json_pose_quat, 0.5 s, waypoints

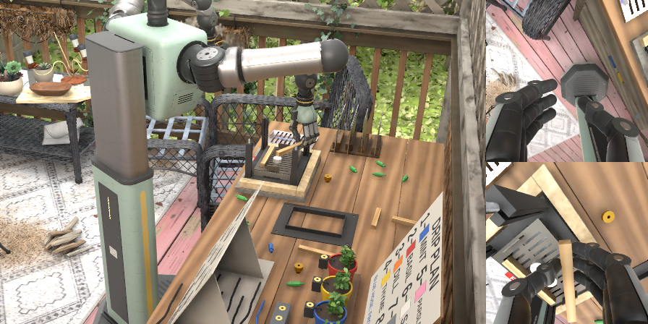R 452 -276 136, 0 0 -100, -2 -100 0, 11, tips 0 -15 144, 23 14 146, 0 14 147, -23 14 146. L 401 177 253, 0 0 -100, -13 -99 0, 28, tips 0 24 145, 23 -22 147, 0 -22 147, -23 -22 147. Base. Camera -1057 -1582 1113, 60 64 -47, 73 -68 2
{"right": {"position": [0.452, -0.276, 0.136], "rotation": [0.000, 1.000, -0.011, -0.002], "gripper": 0.011, "thumb": [0.000, -0.015, 0.144], "index": [0.023, 0.014, 0.146], "middle": [0.000, 0.014, 0.147], "ring": [-0.023, 0.014, 0.146]}, "left": {"position": [0.401, 0.177, 0.253], "rotation": [0.001, -0.998, 0.066, 0.001], "gripper": 0.028, "thumb": [0.000, 0.024, 0.145], "index": [0.023, -0.022, 0.147], "middle": [0.000, -0.022, 0.147], "ring": [-0.023, -0.022, 0.147]}, "base": [0.000, 0.000, 0.000]}

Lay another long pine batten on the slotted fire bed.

{"right": {"position": [0.450, -0.235, 0.125], "rotation": [0.000, 0.968, 0.250, -0.001], "gripper": 0.000, "thumb": [0.000, -0.005, 0.140], "index": [0.023, 0.009, 0.144], "middle": [0.000, 0.007, 0.144], "ring": [-0.023, 0.009, 0.144]}, "left": {"position": [0.401, 0.178, 0.253], "rotation": [0.000, -0.998, 0.066, 0.001]}}
